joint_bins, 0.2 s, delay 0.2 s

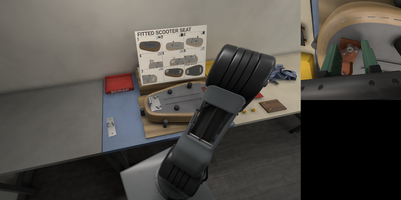R joints 60 20 105 0 54 109, 281 -376 113, 0 0 -100, -20 98 0, 38. Torso joints 456. Base. Camera 9 133 647, 58 -28 -77, -43 -90 0

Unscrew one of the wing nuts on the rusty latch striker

128 128 128 128 128 210 0 128 128 128 128
